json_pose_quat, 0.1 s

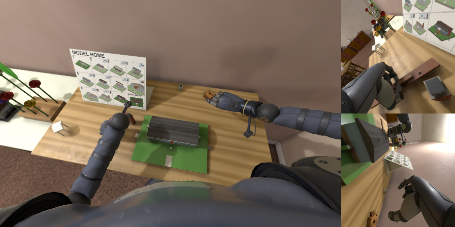R 467 -280 952, 73 5 -68, 17 95 26, 46, tips 14 5 124, 15 88 126, 6 43 74, -10 40 66, -21 39 60. L 426 251 828, 0 0 -100, -37 -93 0, 2, tips 18 -34 106, 19 -57 108, 6 -45 62, -10 -42 56, -22 -42 51. Base. Camera 117 -9 1478, 51 -6 -86, -12 -99 0
{"right": {"position": [0.467, -0.280, 0.952], "rotation": [0.393, 0.132, 0.906, 0.087], "gripper": 0.046, "thumb": [0.014, 0.005, 0.124], "index": [0.015, 0.088, 0.126], "middle": [0.006, 0.043, 0.074], "ring": [-0.010, 0.040, 0.066], "little": [-0.021, 0.039, 0.060]}, "left": {"position": [0.426, 0.251, 0.828], "rotation": [0.000, -0.982, 0.189, 0.000], "gripper": 0.002, "thumb": [0.018, -0.034, 0.106], "index": [0.019, -0.057, 0.108], "middle": [0.006, -0.045, 0.062], "ring": [-0.010, -0.042, 0.056], "little": [-0.022, -0.042, 0.051]}, "base": [0.000, 0.000, 0.000]}

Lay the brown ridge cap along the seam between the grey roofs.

{"right": {"position": [0.467, -0.281, 0.952], "thumb": [0.015, 0.006, 0.124], "middle": [0.006, 0.043, 0.073]}, "left": {"position": [0.431, 0.253, 0.841], "rotation": [0.000, -0.978, 0.209, 0.000], "gripper": 0.000, "thumb": [0.018, -0.039, 0.104], "index": [0.020, -0.052, 0.105], "middle": [0.006, -0.045, 0.063], "little": [-0.021, -0.042, 0.051]}}
